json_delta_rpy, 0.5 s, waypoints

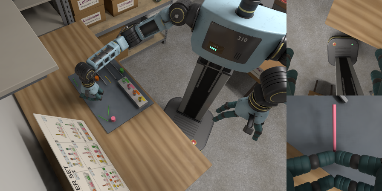R 453 -507 35, 3 1 -100, -37 93 0, 0, tips 19 -5 109, 19 6 109, -19 6 108, -19 -6 108. L 435 126 370, 0 0 -100, 0 -100 0, 112, tips 19 66 131, 19 -66 131, -19 -66 131, -19 66 131. Base. Camera 830 -38 965, -48 -22 -85, -48 88 4

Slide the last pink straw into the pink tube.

{"right": {"position": {"x": -52.6, "y": 74.6, "z": 111.0}, "rotation": {"roll": 19.5, "pitch": -36.5, "yaw": -4.8}, "thumb": {"thumb_x": 0.0, "thumb_y": 3.5, "thumb_z": -2.5}, "index": {"index_x": 0.0, "index_y": -8.1, "index_z": -6.1}, "middle": {"middle_x": 0.0, "middle_y": -6.7, "middle_z": -4.5}, "ring": {"ring_x": 0.0, "ring_y": 6.7, "ring_z": -4.5}}, "left": {"position": {"x": -1.3, "y": 0.1, "z": 0.4}, "rotation": {"roll": -0.1, "pitch": 0.0, "yaw": 0.0}}, "base": {"forward": 0.1, "left": 0.1, "turn_left": 0.0}}
